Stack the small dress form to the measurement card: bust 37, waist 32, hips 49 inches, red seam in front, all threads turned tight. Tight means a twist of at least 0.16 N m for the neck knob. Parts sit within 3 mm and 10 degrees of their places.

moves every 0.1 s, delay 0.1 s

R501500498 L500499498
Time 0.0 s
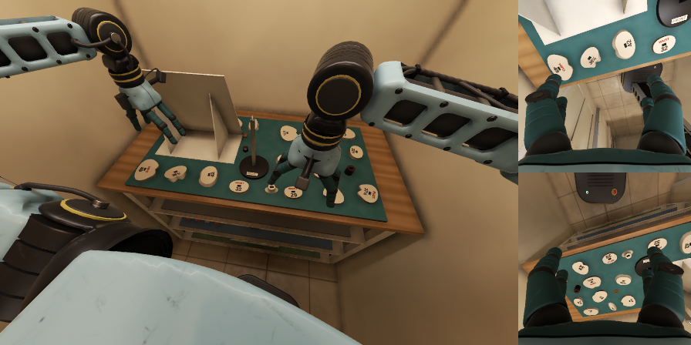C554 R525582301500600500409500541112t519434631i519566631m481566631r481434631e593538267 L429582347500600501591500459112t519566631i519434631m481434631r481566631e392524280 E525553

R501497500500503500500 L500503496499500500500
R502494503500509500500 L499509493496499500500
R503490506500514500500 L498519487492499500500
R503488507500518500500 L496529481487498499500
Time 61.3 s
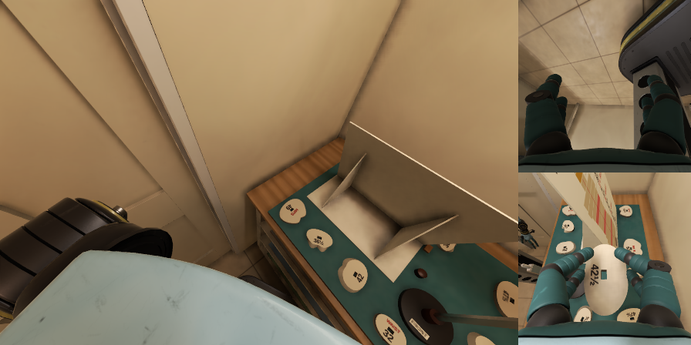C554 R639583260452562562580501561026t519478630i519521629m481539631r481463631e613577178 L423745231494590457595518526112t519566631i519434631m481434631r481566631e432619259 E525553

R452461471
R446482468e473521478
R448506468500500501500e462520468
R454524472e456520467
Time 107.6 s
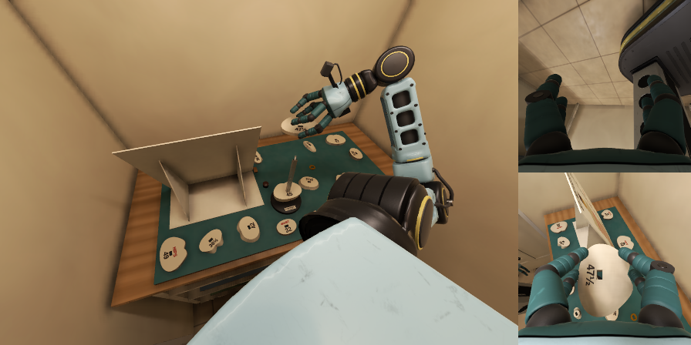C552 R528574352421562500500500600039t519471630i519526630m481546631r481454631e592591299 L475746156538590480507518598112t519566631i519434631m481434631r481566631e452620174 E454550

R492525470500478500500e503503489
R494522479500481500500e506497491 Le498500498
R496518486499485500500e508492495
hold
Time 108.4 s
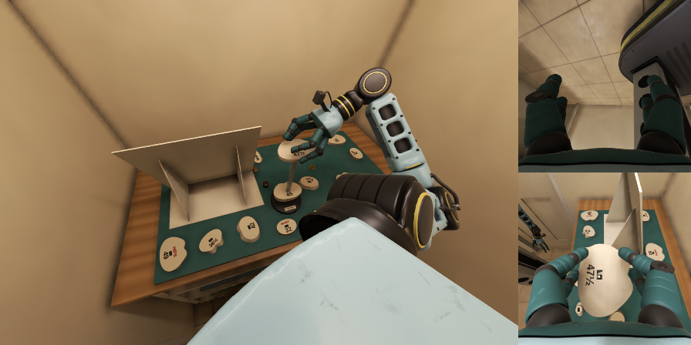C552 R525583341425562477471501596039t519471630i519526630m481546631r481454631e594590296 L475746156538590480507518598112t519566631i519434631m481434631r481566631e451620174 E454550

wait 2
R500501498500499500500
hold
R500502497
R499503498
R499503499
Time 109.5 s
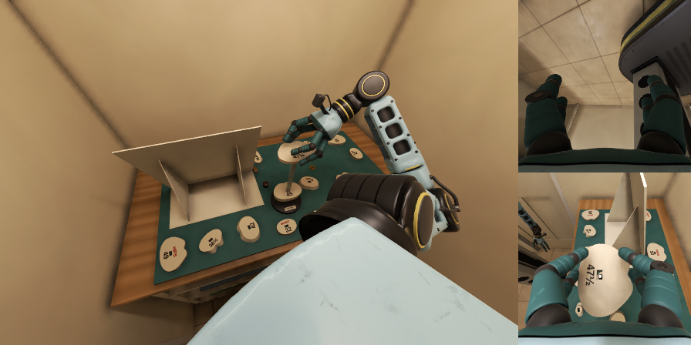C552 R525585341425562476470501595039t519471630i519526630m481546631r481454631e594591295 L475746156538590480507518598112t519566631i519434631m481434631r481566631e451620174 E454550

R500511500
R499511500
R499513500
R499519499
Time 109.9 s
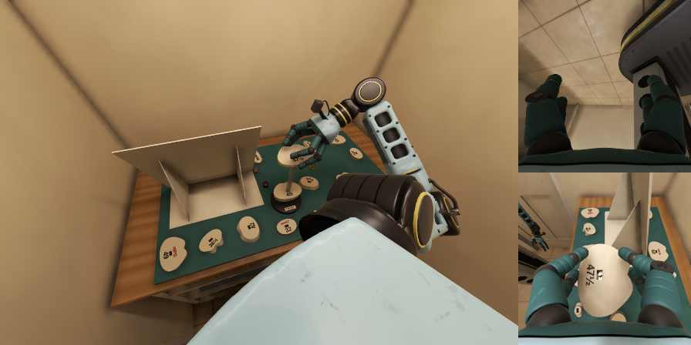C552 R525589341425562476470501595039t519471630i519526630m481546631r481454631e593592293 L475746156538590480507518598112t519566631i519434631m481434631r481566631e451620174 E454550

R500527499
R500540499
R500552500
R500563500e496510479
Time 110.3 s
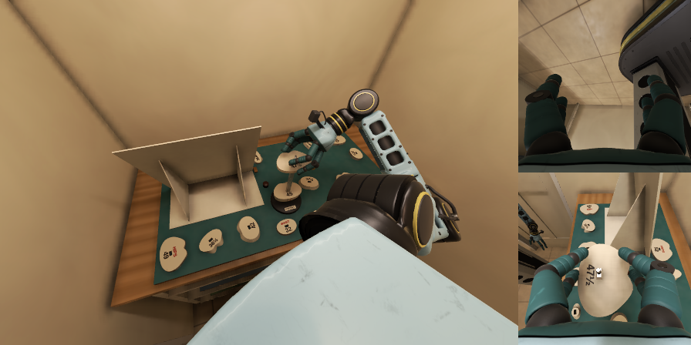C552 R525597341425561476470501595039t519471630i519526630m481546631r481454631e593594290 L475746156538590480507518598112t519566631i519434631m481434631r481566631e451620174 E454550

R500568499e496509480
R500567499
R500561499
R500549499
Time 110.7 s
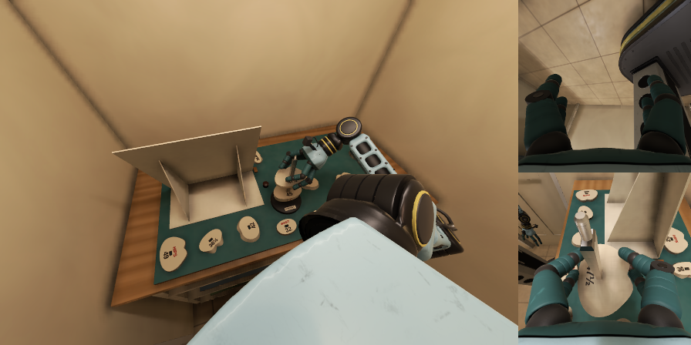C552 R525617341425561476470501595039t519471630i519526630m481546631r481454631e591598283 L475746156538590480507518598112t519566631i519434631m481434631r481566631e451620174 E454550

R500536499
Rt500494501i500507501m500492500r500508500
Rt500482502i500520502m500502501r500498501
Rt500476501i500527501m500509500r500492500
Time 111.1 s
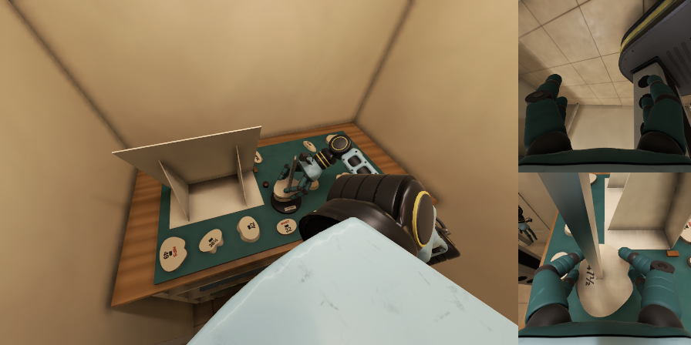C552 R525631341425561476470501595041t519470631i519527630m481546631r481454631e590600281 L475746156538590480507518598112t519566631i519434631m481434631r481566631e451620174 E454550

Rt500481500i500523500m500510500r500491500
Rt500490499m500508499
Rm500503499
hold
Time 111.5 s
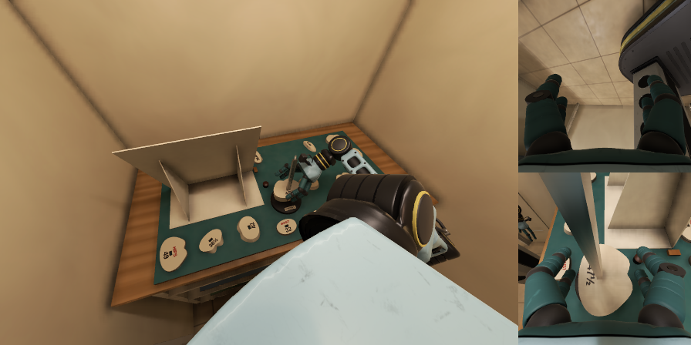C552 R525632341425562476470501595092t519446632i519554632m481555631r481445631e590600281 L475746156538590480507518598112t519566631i519434631m481434631r481566631e451620174 E454550

hold
R499488500t500499499m500501500
R499475500t500499500
R499459500
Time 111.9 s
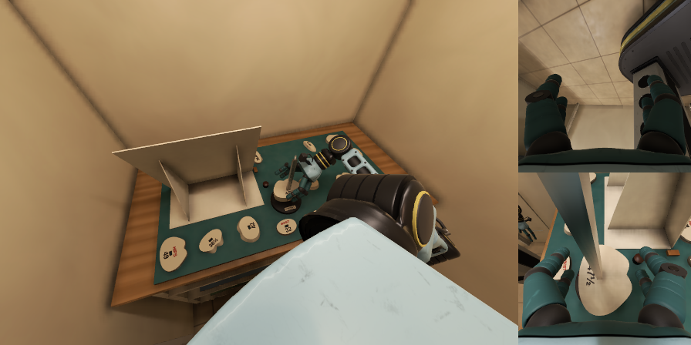C552 R525630341425562476470501596094t519445631i519555632m481556631r481444631e590600281 L475746156538590480507518598112t519566631i519434631m481434631r481566631e451620174 E454550

R500448499
R499439499
R499435499
R499433499
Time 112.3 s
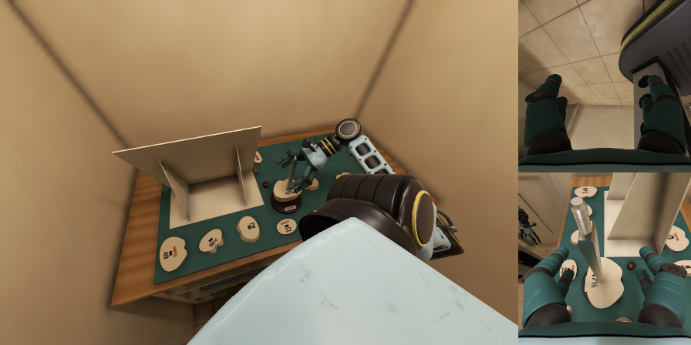C552 R525611341425562477471500596095t519444631i519555632m481557631r481444631e592597285 L475746156538590480507518598112t519566631i519434631m481434631r481566631e451620174 E454550

R499432499
R499434499e505484526
R499437499e505483527
R499446499e504483524
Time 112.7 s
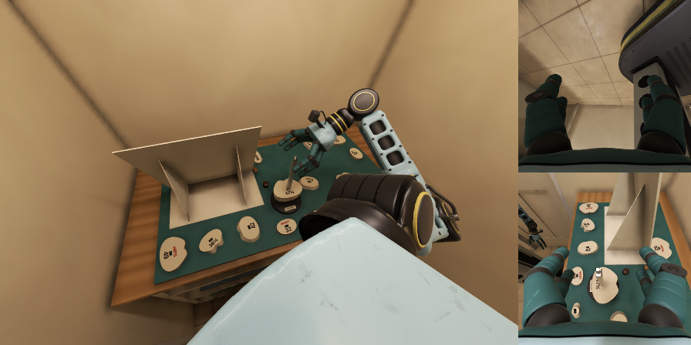C552 R525590341425562477471500596095t519444631i519555632m481557631r481444631e593592293 L475746156538590480507518598112t519566631i519434631m481434631r481566631e451620174 E454550

R499456498
R499471499
hold
hold
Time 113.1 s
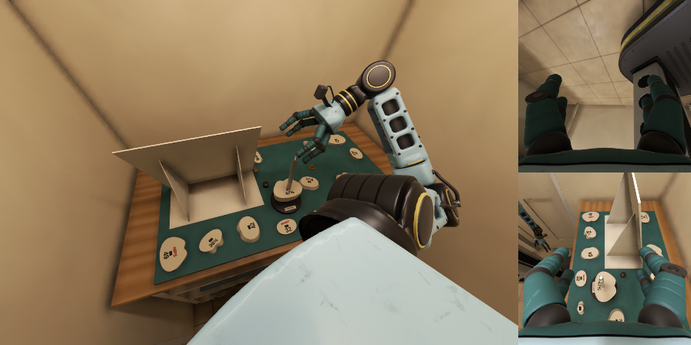C552 R525579341425562477471500596095t519444631i519555632m481557631r481444631e594589297 L475746156538590480507518598112t519566631i519434631m481434631r481566631e452620174 E454550

hold
hold
hold
R499491499
R499483499
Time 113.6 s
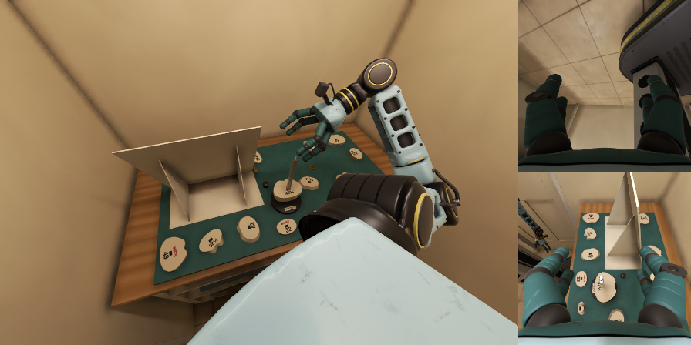C552 R525578341425562476470501595095t519444631i519555632m481557631r481444631e594589298 L475746156538590480507518598112t519566631i519434631m481434631r481566631e452620174 E454550

R499478499
R500479499
R499486499
R500492499
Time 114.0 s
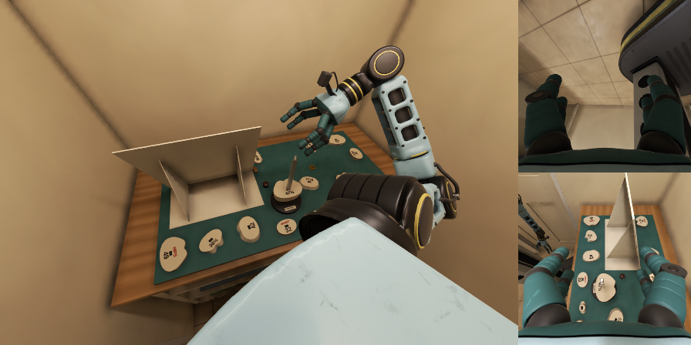C552 R525572341425562476470501596095t519444631i519555632m481557631r481444631e594586302 L475746156538590480507518598112t519566631i519434631m481434631r481566631e452620174 E454550

hold
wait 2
R499499499
R499495499e500495500 L500495500e500495499
R499487499e500487500 L500487500e500487499
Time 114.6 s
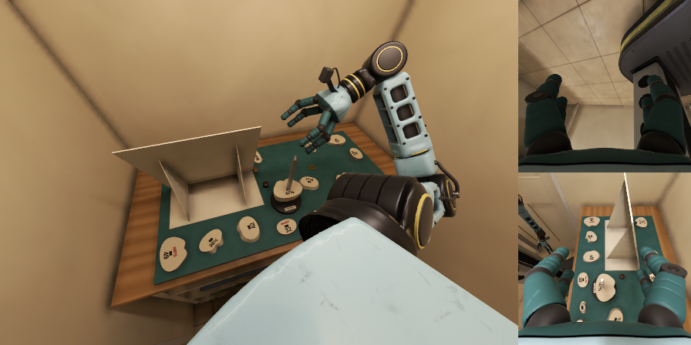C552 R525571341425562476470501596095t519444631i519555632m481557631r481444631e594586302 L475746156538590480507518598112t519566631i519434631m481434631r481566631e452620174 E454550

R499477499e500478500 L500477500e495477495
R499470499e500472502 L500469500e487469489
R499465499e500469503 L499465500e481465486
R499467499e500469502 L500466499e486467490
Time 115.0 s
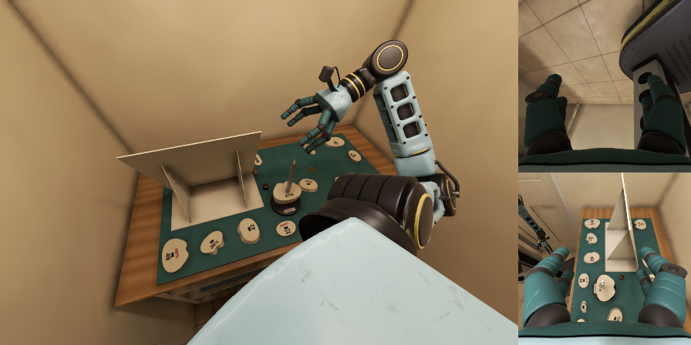C552 R525570341425562476470501595095t519444631i519555632m481557631r481444631e594584303 L475745156538590480507518598112t519566631i519434631m481434631r481566631e448618171 E454550

R499470499e500471500 L500470499e495470497
R500476500e500474497 L500476500e512476509
R500485500e500481496 L500485500e519485515
Le516493512
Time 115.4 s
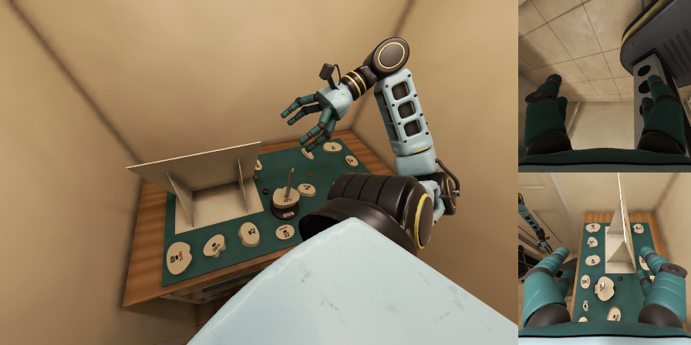C552 R525570341425562476470501595095t519444631i519555632m481557631r481444631e594585303 L475744156538590480507518598112t519566631i519434631m481434631r481566631e448619171 E454550

hold
hold
hold
hold
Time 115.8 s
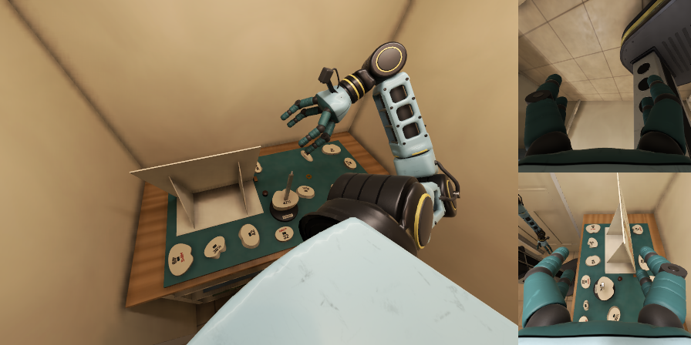C552 R525571341425562476470501596095t519444631i519555632m481557631r481444631e594586302 L475746156538590480507518598112t519566631i519434631m481434631r481566631e451620174 E454550

hold
B499498500
B495492500
B490481500
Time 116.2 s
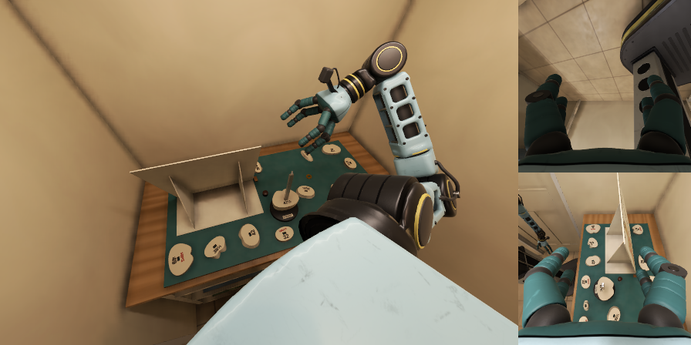C552 R525571341425562476470501596095t519444631i519555632m481557631r481444631e594586302 L475746156538590480507518598112t519566631i519434631m481434631r481566631e452620174 E454550

B484470500
B478460500
B473453500
B471447500
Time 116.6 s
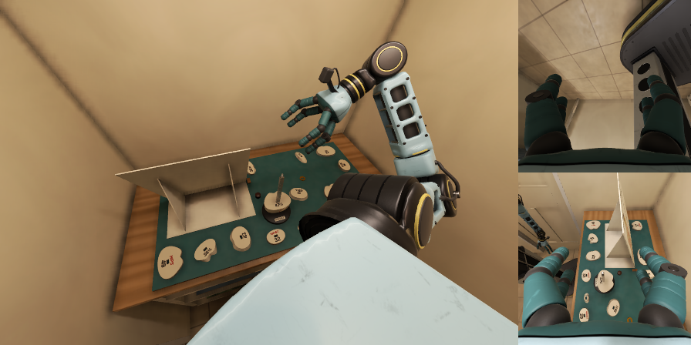C551 R526571341425562476470501596095t519444631i519555632m481557631r481444631e598586303 L476746156539590480507518598112t519566631i519434631m481434631r481566631e456620175 E454550

B469443500
B468441501
L499500500 B467441501
B469443500
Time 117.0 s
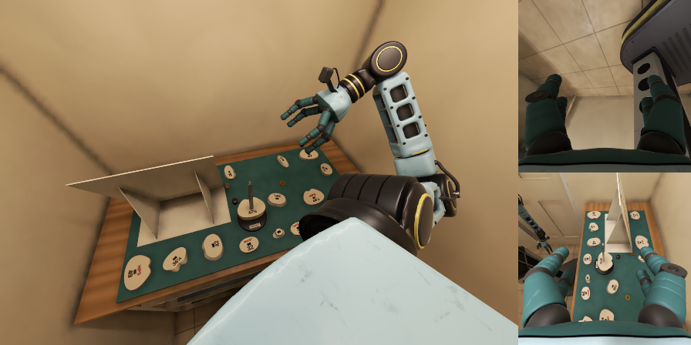C552 R525571341425562476470501596095t519444631i519555632m481557631r481444631e597586303 L475746156538590480507518598112t519566631i519434631m481434631r481566631e455620175 E454550

B471448500
B475454500
B479462500
B484471500
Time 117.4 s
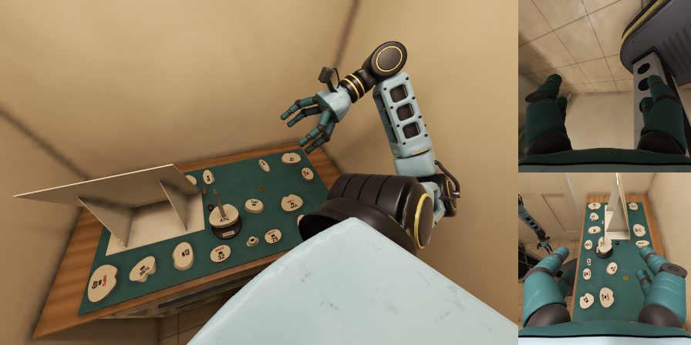C552 R525571340425561476470501596095t519444631i519555632m481557631r481444631e594586302 L474745155538590480507519598112t519566631i519434631m481434631r481566631e452620174 E454550

B490482500
B496492500
hold
hold
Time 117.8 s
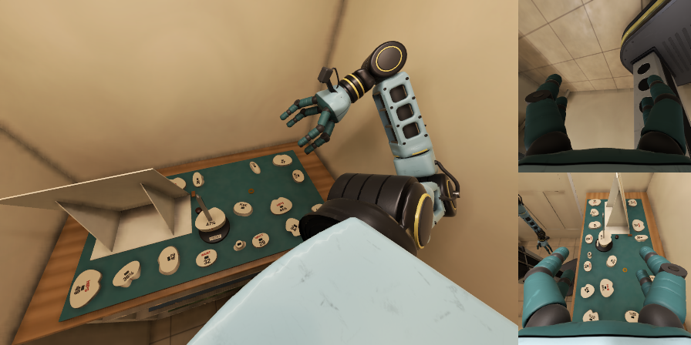C552 R525571340425561476470501595095t519444631i519555632m481557631r481444631e592586302 L473745155538590480507519598112t519566631i519434631m481434631r481566631e450620173 E454550

hold
hold
hold
hold
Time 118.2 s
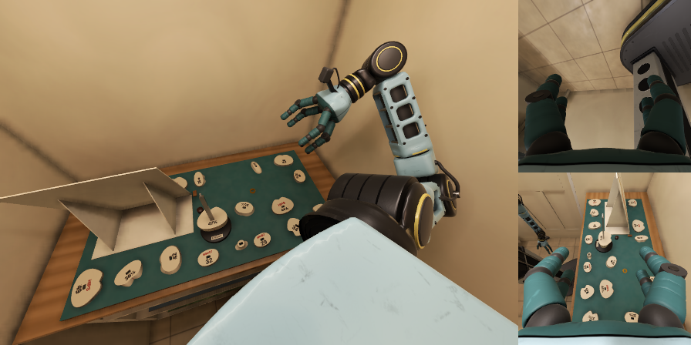C552 R525571341425562476470501595095t519444631i519555632m481557631r481444631e595586302 L475746156539590480507518598112t519566631i519434631m481434631r481566631e452620174 E454550

hold
hold
R486501499500501499500
R473503501501501498500
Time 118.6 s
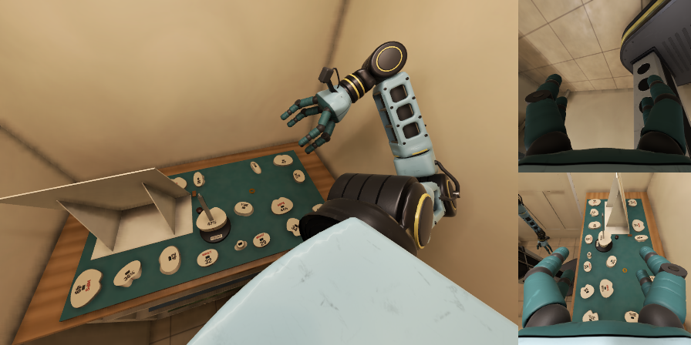C552 R525571341425562476470501596095t519444631i519555632m481557631r481444631e594586302 L475746156538590480507518598112t519566631i519434631m481434631r481566631e451620174 E454550

R457506507501502497500
R445507514501503497500
R436508517502505496500
R431508516502506495500
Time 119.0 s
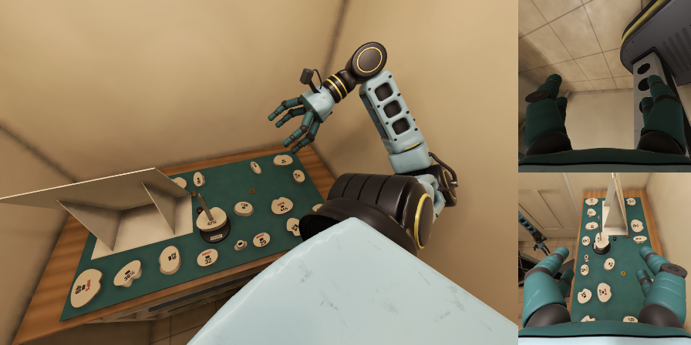C552 R512573343427564478472501596095t519444631i519555632m481557631r481444631e593580310 L475746156538590480507518598112t519566631i519434631m481434631r481566631e451620174 E454550

R430509508502506495500
R430510497502507495500
R434510481502507495500
R438510467503507495500
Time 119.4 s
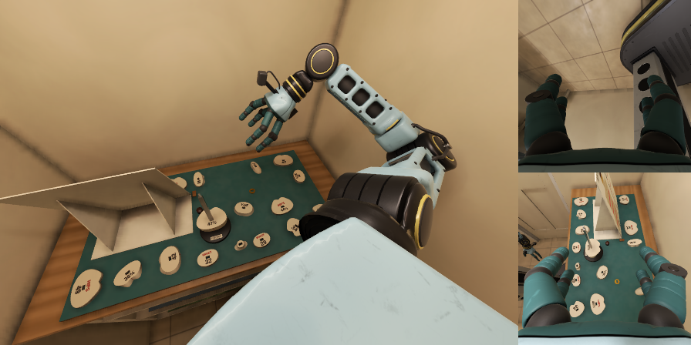C552 R490576346430570484478501598095t519444631i519555631m481557631r481444631e589567321 L475746156538590480507519598112t519566631i519434631m481434631r481566631e452620174 E454550

R446509453502506495500
R452509445502505495500
R458509443501505496500
R463508446501504497500
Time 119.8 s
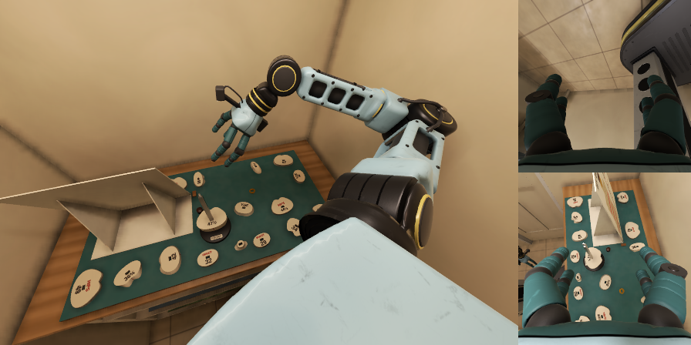C552 R474579334434574489484500599095t519444631i519555631m481557631r481444631e584557328 L475746156538590480507519598112t519566631i519434631m481434631r481566631e452620174 E454550

R468507456500503498500e469460518
R474505467
R482504480500501499500
hold
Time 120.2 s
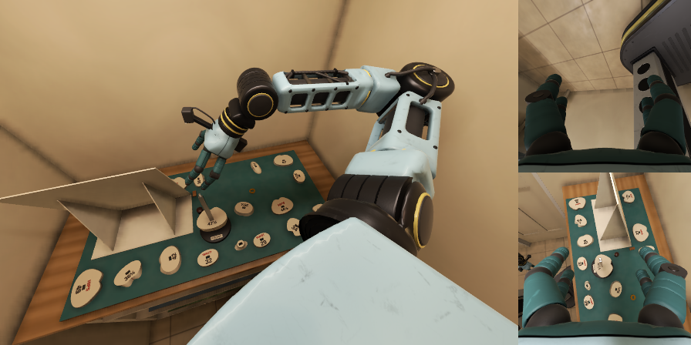C552 R464582320436577493489500599095t519444631i519555631m481557631r481444631e574543334 L475746156539590480507518598112t519566631i519434631m481434631r481566631e452620174 E454550

hold
hold
hold
hold
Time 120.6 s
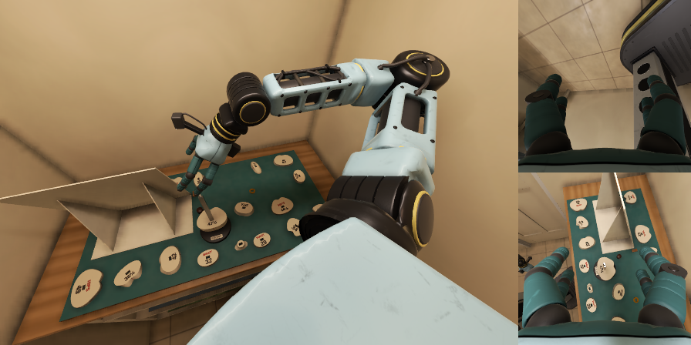C552 R461582318436577493489500599095t519444631i519555631m481557631r481444631e571540335 L475746156539590480507518598112t519566631i519434631m481434631r481566631e452620174 E454550

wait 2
R501499501
R502498505499501500500
R504497510499503501500
R506496515499504501500e510505495
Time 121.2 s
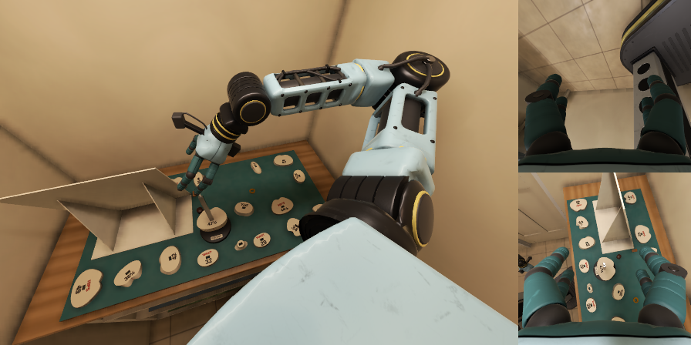C552 R461582318436577493489500599095t519444631i519555631m481557631r481444631e572540335 L475746156538590480507518598112t519566631i519434631m481434631r481566631e452620174 E454550

R508496518499505502500e513506494
R509495521498505502500e514507492 Le500500500
R510494524497506503500e515511492
R511494525495506503500e515515492
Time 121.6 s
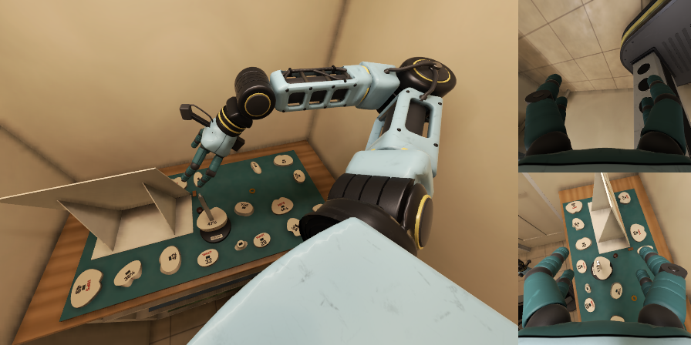C552 R463581324435576495494501600095t519444631i519555631m481557631r481444631e575542333 L475746156539590480507518598112t519566631i519434631m481434631r481566631e452620174 E454550

R510493524494505504500e515520493
R509494522493504506500e513523492
R506494518492502507500 Le500500500
R502494513491500509500e505531497
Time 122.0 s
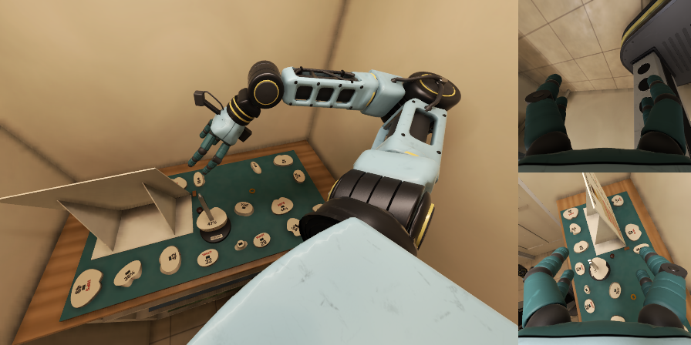C552 R467579332431572494500507600095t519444631i519555631m481557631r481444631e580548331 L475746156538590480507518598112t519566631i519434631m481434631r481566631e452620174 E454550

R496495506490497509500e499534500
R490494499490493510500e492535504
R482493491490489510500e484535508
R476492482491485511500e476532512
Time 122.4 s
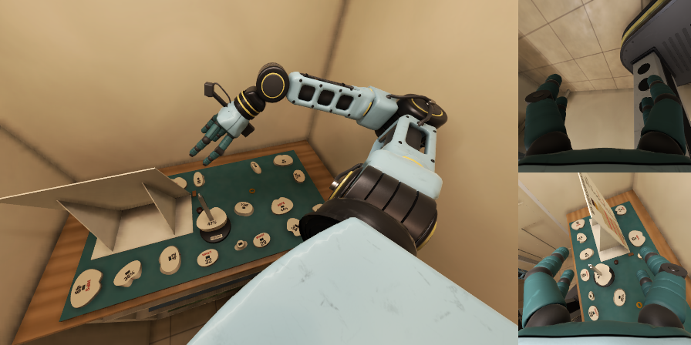C552 R466577335424564485496518598095t519444631i519555631m481557631r481444631e581559330 L475746156538590480507519598112t519566631i519434631m481434631r481566631e451620174 E454550

R470490473492482510500e467528516
R466489465494479510500e461521518
R463487457497476509500e455513520
R463487451500473507500e450504521
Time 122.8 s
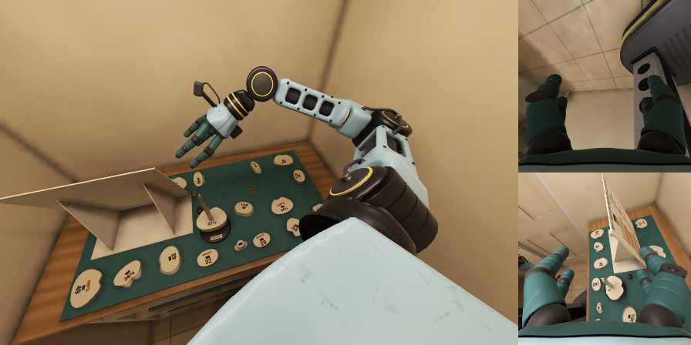C552 R456574326423552463473526593095t519444631i519555631m481557631r481444631e568570336 L475746156538590480507519598112t519566631i519434631m481434631r481566631e451620173 E454550

R465487447503471505500e447494521
R469489445506471503500e446483519
R473493445509472501500e447473517 Le500500500
R478497449512473499500e450465513
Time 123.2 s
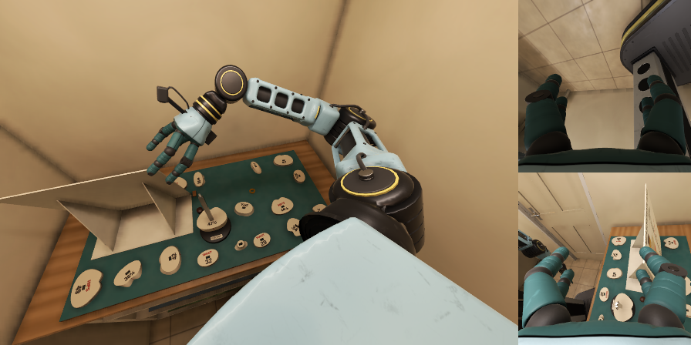C552 R445570309436549442444522580095t519444631i519555631m481557631r481444631e551566342 L475746156539590480507518598112t519566631i519434631m481434631r481566631e452620174 E454550

R483501455515475497500e453459509
R488505462517477496500e458453505
R492507471519481494500e464450500 Le499500498
R495509481519484494500e469449496
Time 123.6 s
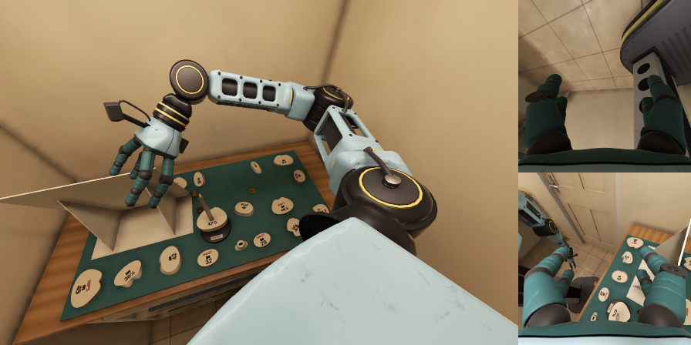C552 R440571295455561435424512564095t519444631i519555631m481557631r481444631e537553344 L475746156539590480507518598112t519566631i519434631m481434631r481566631e453620174 E454550

R498510490520487493500e475449492
R500510498519489493500e479450489
R501508505518492494500e484453487
R501506510517494495500e489459487
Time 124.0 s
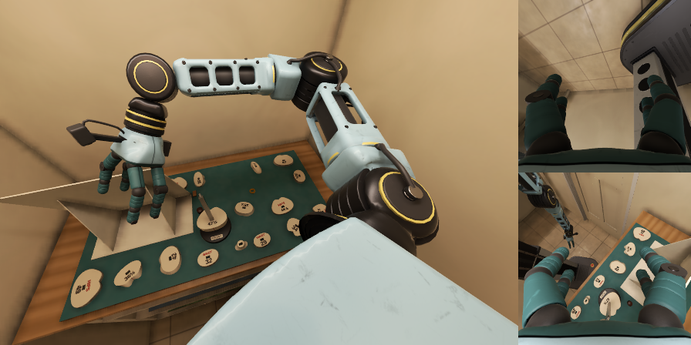C552 R439575292469577444416506553095t519444631i519555631m481557631r481444631e529537342 L475746156539590480507518598112t519566631i519434631m481434631r481566631e452620173 E454550

R502504512515496495500e492465487
R503502512513498496500e494471488
R503501511511499497500e496476489
R502500509508499498500e498482492
